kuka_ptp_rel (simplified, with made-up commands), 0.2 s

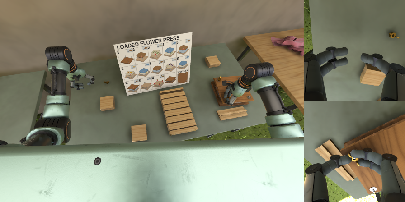R joints 3 44 100 44 -100 27, 428 -441 61, 0 0 -100, 94 -34 0, 4, tips 0 -13 128, 12 2 127, -12 15 131. L joints 25 21 83 20 -109 108, 533 377 73, 0 0 -100, 35 -94 0, 24, tips 0 21 130, 12 -20 131, -12 -20 131. Torso joints 742. Base. Camera 114 0 683, 45 -2 -89, -3 -100 0

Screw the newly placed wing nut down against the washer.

R: PTP_REL {A1 -0.08, A2 0.11, A3 0.52, A4 -0.16, A5 -0.31, A6 0.81}
R: GRIP(8.1)
R: SET_thumb({thumb_x 0.0, thumb_y -5.3, thumb_z 1.4})
R: SET_index({index_x 0.0, index_y 3.4, index_z 0.4})
R: SET_middle({middle_x 0.0, middle_y 7.3, middle_z 2.0})
L: PTP_REL {A1 -0.14, A2 0.14, A3 0.20, A4 0.19, A5 -0.01, A6 0.07}
L: GRIP(23.6)
